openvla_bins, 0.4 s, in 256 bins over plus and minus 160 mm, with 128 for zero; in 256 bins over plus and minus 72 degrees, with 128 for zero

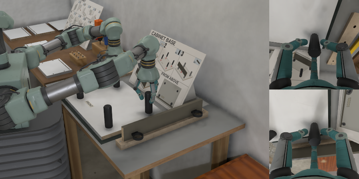R 61 33 1557, 3 88 47, 99 5 -16, 42, tips 0 -28 147, 25 15 146, -26 15 147. L -93 -82 1788, 3 89 46, -94 -13 31, 42, tips 0 29 147, 25 -15 147, -25 -14 147. Base. Camera 858, -3 -88 -47

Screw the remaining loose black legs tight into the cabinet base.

128 129 129 128 123 126 27 128 134 126 123 126 126 134 125 126 128 128 129 128 124 126 26 128 121 124 118 133 122 137 133 123 128 128 128
